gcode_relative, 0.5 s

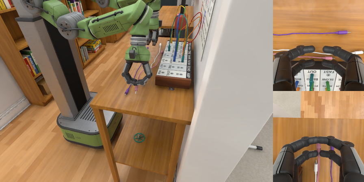R 532 -321 820, 2 -37 -93, -100 -5 0, 0, tips 19 -5 131, 18 4 131, -18 9 131, -18 -8 131. L 511 78 828, -2 0 -100, 0 100 0, 16, tips 18 16 130, 18 -16 131, -18 -16 131, -18 16 131. Base. Camera 687 -801 1183, -25 75 -61, 96 28 -4

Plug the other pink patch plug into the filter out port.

T1 G91 G1 X-1.0 Y1.1 Z0.6 A0.9 B0.1 C0.0 S0.0
T2 G91 G1 X5.0 Y-1.7 Z-16.5 A0.5 B0.1 C0.5 S15.6
